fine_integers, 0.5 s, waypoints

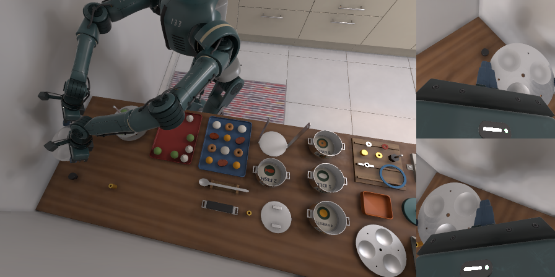R 699 27 148, 70 -11 -71, -15 -99 1, 0. L 721 206 148, 70 -7 -71, -12 -99 -1, 0. Base. Camera 348 680 833, -15 -34 -93, -84 54 -6
69876,2654,14774,28339,-2160,11747,0,72078,20575,14839,28691,-1808,11827,0,0,0,0

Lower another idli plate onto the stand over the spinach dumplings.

69553,3456,14953,28498,-2027,11857,24,71834,19824,15094,28452,-1938,11842,0,-8128,4794,-14
